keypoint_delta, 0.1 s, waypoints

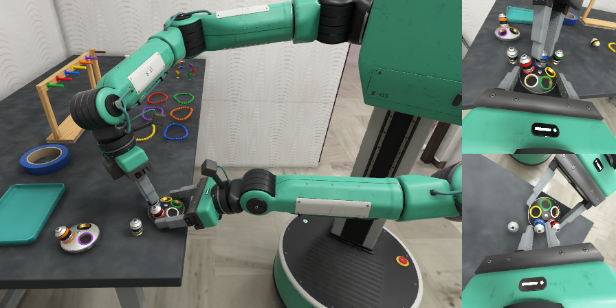R -160 423 460, 34 94 -5, 60 -26 -76, 26. L -118 455 453, -90 40 15, 16 0 99, 79. Camera 471, 2 56 83, 100 -4 0

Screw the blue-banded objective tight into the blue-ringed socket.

R500499500500501501500501500 L500500500499499491502499510
